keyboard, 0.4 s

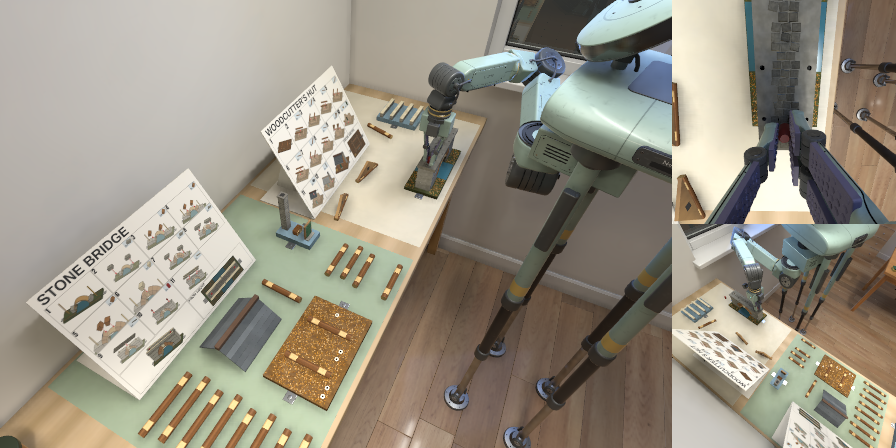R 283 764 1012, -1 100 0, 89 1 -46, 10. Base. Camera 887, 0 72 69, 100 0 0

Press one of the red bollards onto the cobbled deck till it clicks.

> f10 w1 x10
